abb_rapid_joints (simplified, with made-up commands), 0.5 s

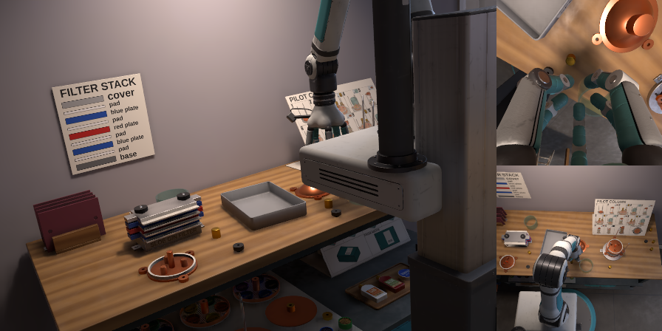R joints 12 15 133 -1 32 95, 427 -79 143, -1 0 -100, -28 -96 1, 33, tips 0 -25 147, 23 -7 147, 14 20 147, -14 20 147, -23 -7 147. Torso joints 741. Base. Camera -559 731 515, 84 -47 -28, -51 -85 -12
MoveAbsJ [12.0,15.1,133.0,-0.6,32.2,95.1], v10, fine, tool0;
g_MoveTo 33.1;
Set_thumb [0.0,-24.8,146.6];
Set_index [23.1,-7.4,146.6];
Set_middle [14.3,19.9,146.6];
Set_ring [-14.4,19.6,146.6];
Set_little [-23.5,-7.5,146.6];
Set_torso [740.6];
Set_base [0.0,0.0,0.0];

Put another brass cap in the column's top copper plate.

MoveAbsJ [8.9,18.6,135.1,-0.3,26.3,98.6], v80, fine, tool0;
Set_thumb [0.0,-24.8,146.4];
Set_index [23.6,-7.6,146.0];
Set_middle [14.4,19.9,146.0];
Set_ring [-14.3,19.5,146.6];
Set_little [-23.2,-7.3,146.0];
Set_base [-0.1,-0.2,0.0];
